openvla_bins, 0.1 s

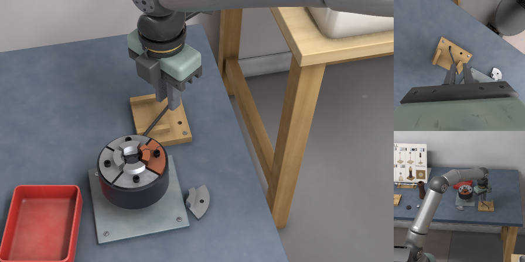R -47 -54 931, 2 61 79, 74 52 -42, 17. Camera 768, 1 -64 -77

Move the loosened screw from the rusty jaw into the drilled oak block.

127 134 110 127 140 144 40
